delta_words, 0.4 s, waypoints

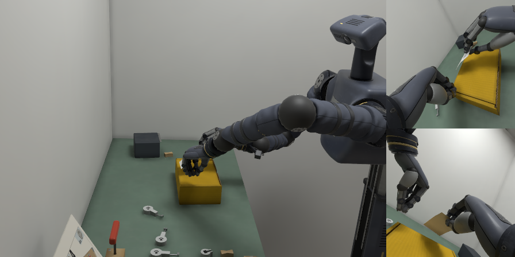R 63 653 1543, -86 50 -9, -50 -87 -5, 0, tips 15 42 124, 21 54 125, 4 53 125, -12 50 121, -28 51 109. L 40 692 1421, -7 98 20, 74 18 -65, 0, tips 15 -42 124, 21 -51 126, 4 -50 125, -12 -51 122, -27 -53 109. Base. Camera 1678, 1 35 94, 100 -4 0

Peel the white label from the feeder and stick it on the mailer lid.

R right 12 down 33 away 3 tipaway 0 open 1t502507498i499495498m501496498r501500500l500501500 L left 16 away 27 tipnear 5 cw 12 tipleft 1t500498499i499503499m500501500r500499500l500499500 B500500500
